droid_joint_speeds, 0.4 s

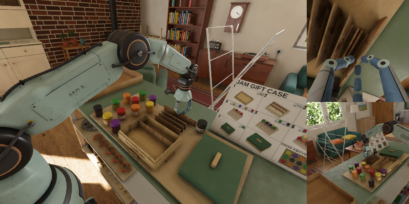R joints 6 53 57 1 62 -6, 640 -65 57, -1 0 -100, 100 0 -1, 19, tips 0 -18 146, 15 9 146, -15 9 147. Torso joints 283. Base. Camera 60 -373 533, 62 56 -55, 68 -73 4

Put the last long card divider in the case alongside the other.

[0.00, 0.03, -0.01, 0.00, -0.01, 0.00, 0.91, 0.000, 0.014, 0.000, -0.010, -0.007, 0.000, 0.013, -0.007, 0.000, 0.000, 0.000, 0.000, 0.000]
